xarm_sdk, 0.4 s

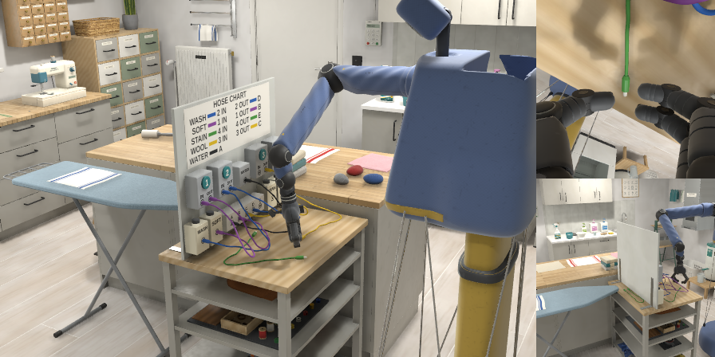R 609 -93 70, -13 -8 -99, 53 -85 0, 26, tips 0 -25 159, 15 24 160, -15 23 160. Base. Camera -515 1993 1134, 49 -81 -32, -86 -51 -2
arm.set_servo_cartesian([609.0, -92.6, 70.4, -179.8, 8.6, 32.0])
arm.set_gripper_position(147)
arm.move_thumb(0.0, -25.1, 158.8)
arm.move_index(15.2, 23.9, 160.1)
arm.move_middle(-15.2, 23.5, 160.1)
base.move(0.0, 0.0, 0.0)

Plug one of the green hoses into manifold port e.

arm.set_servo_cartesian([607.3, -91.6, 13.8, -180.4, 8.1, 35.8])
arm.set_gripper_position(148)
arm.move_thumb(0.0, -25.3, 158.8)
arm.move_index(15.2, 23.7, 160.1)
arm.move_middle(-15.2, 23.7, 159.7)
base.move(0.1, 0.0, 0.0)
